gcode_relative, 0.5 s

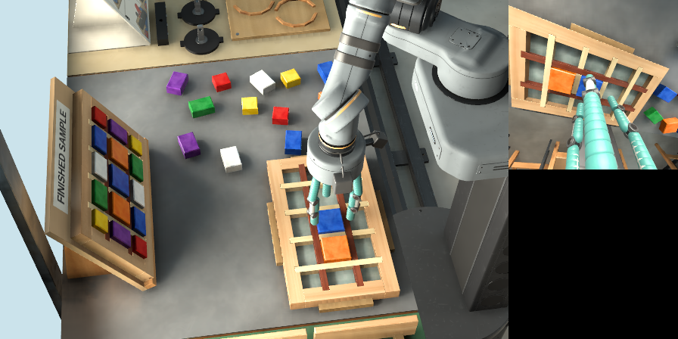R 368 193 58, 0 0 -100, 88 -48 0, 64. Base. Camera 590 1051 1351, -5 -60 -80, -99 12 -2

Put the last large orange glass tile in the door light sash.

G91 G1 X-27.5 Y-122.5 Z8.0 A-0.2 B0.0 C8.8 S64.1
